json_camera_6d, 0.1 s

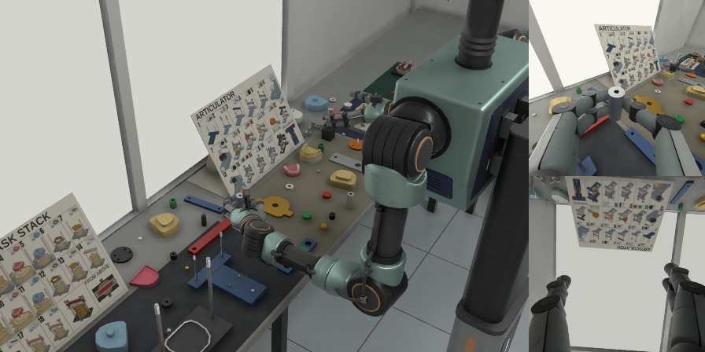R 220 -195 1759, -78 -14 61, -57 58 -59, 126, tips 0 -75 146, 12 74 147, -12 74 147. L -62 70 1661, -20 -33 92, 98 -10 18, 14, tips 0 14 145, 12 -17 147, -12 -15 145. Base. Camera 2019, 0 -81 -59
{"right": {"position": [0.220, -0.195, 1.759], "rotation": [0.269, 0.803, 0.533, -0.567, 0.579, -0.586], "gripper": 0.126, "thumb": [0.000, -0.075, 0.146], "index": [0.012, 0.074, 0.147], "middle": [-0.012, 0.074, 0.147]}, "left": {"position": [-0.062, 0.070, 1.661], "rotation": [-0.032, -0.937, -0.347, 0.979, -0.099, 0.176], "gripper": 0.014, "thumb": [0.000, 0.014, 0.145], "index": [0.012, -0.017, 0.147], "middle": [-0.012, -0.015, 0.145]}, "base": [0.000, 0.000, 0.000]}

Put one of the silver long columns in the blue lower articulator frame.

{"right": {"position": [0.220, -0.195, 1.760], "rotation": [0.269, 0.802, 0.533, -0.567, 0.580, -0.586], "gripper": 0.126, "thumb": [0.000, -0.075, 0.146], "index": [0.012, 0.074, 0.147], "middle": [-0.012, 0.074, 0.147]}, "left": {"position": [-0.062, 0.070, 1.661], "rotation": [-0.032, -0.937, -0.348, 0.979, -0.099, 0.177], "gripper": 0.000, "thumb": [0.000, 0.001, 0.139], "index": [0.012, -0.004, 0.142], "middle": [-0.012, -0.006, 0.142]}, "base": [0.017, -0.020, 0.100]}
